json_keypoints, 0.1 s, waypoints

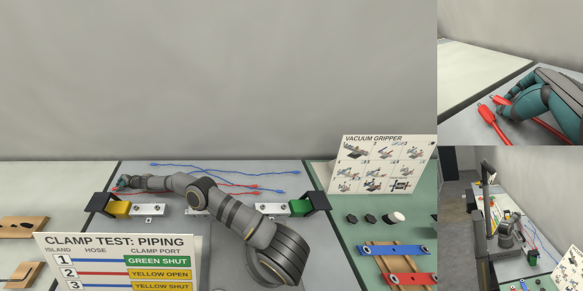R 346 664 11, -36 71 -60, 88 47 3, 5, tips 14 27 105, 13 51 106, 5 37 62. Base. Camera 18 160 700, 66 0 -75, -1 -100 0
{"arm": {"points": [388.7, 578.6, 82.8, 334.8, 658.4, 10.2, 356.6, 669.9, 10.9], "thumb": [13.9, 26.7, 104.8], "index": [12.9, 51.3, 105.8], "middle": [5.4, 36.7, 62.3]}, "base": [0.0, 0.0, 0.000]}

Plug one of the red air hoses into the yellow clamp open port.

{"arm": {"points": [388.7, 579.0, 83.2, 336.9, 659.5, 10.2, 354.5, 668.9, 10.7], "thumb": [14.4, 40.6, 99.2], "index": [15.3, 38.2, 100.2], "middle": [5.4, 36.6, 60.4]}, "base": [0.8, 0.0, 0.000]}
